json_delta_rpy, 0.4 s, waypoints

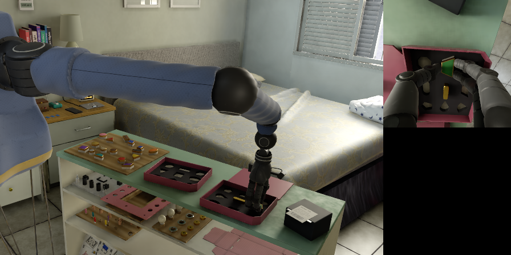R 614 -741 40, 0 1 -100, -100 0 0, 25, tips 0 -23 177, 15 24 178, -15 23 178. Base. Camera -597 -1172 798, 80 49 -35, 53 -84 5

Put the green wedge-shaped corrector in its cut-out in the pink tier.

{"arm": {"position": {"x": -0.1, "y": 0.2, "z": -0.7}, "rotation": {"roll": 0.0, "pitch": 0.3, "yaw": 0.0}, "grip": 0.22, "thumb": {"thumb_x": 0.0, "thumb_y": -5.3, "thumb_z": 0.4}, "index": {"index_x": 0.0, "index_y": 4.8, "index_z": 0.5}, "middle": {"middle_x": 0.0, "middle_y": 5.1, "middle_z": 0.4}}, "base": {"forward": 0.0, "left": 0.2, "turn_left": 0.0}}
